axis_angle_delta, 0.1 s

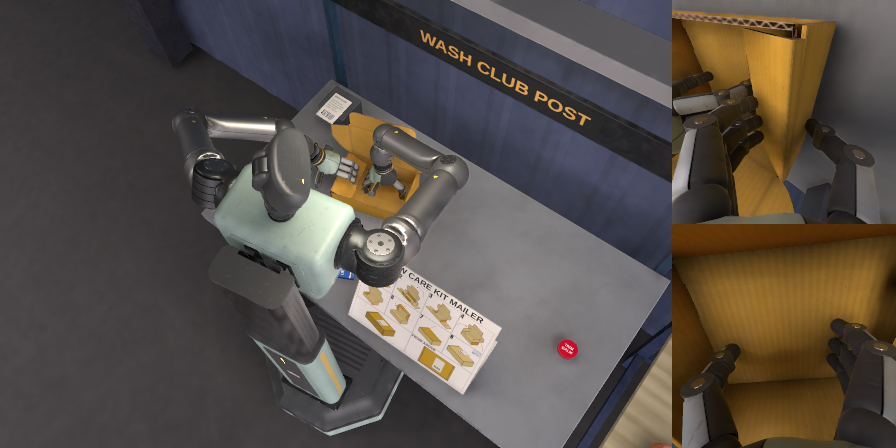R 483 -20 19, 0 1 -100, -8 100 1, 104, tips 0 -62 145, 23 60 147, 0 60 147, -23 60 147. L 464 117 56, 28 -44 -85, -5 88 -47, 49, tips 0 34 145, 23 -37 147, 0 -33 147, -23 -32 147. Base. Camera -398 -545 1864, 34 30 -89, 48 -87 -11

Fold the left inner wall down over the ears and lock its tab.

right position: -0.1 -0.1 -1.4; rotation: 0.27 0.95 0.14 0.5; gripper: 8.9; thumb: 0.0 1.0 0.1; index: 0.0 -0.2 0.0; middle: 0.0 -0.2 0.0; ring: 0.0 -0.3 0.1
left position: 0.5 0.0 -0.5; rotation: 0.44 -0.79 0.42 10.6; gripper: 4.9; thumb: 0.0 0.0 -0.1; index: 0.0 0.1 0.0; middle: 0.0 -0.2 0.0; ring: 0.0 0.5 0.0
base: 0.0 0.0 0.0
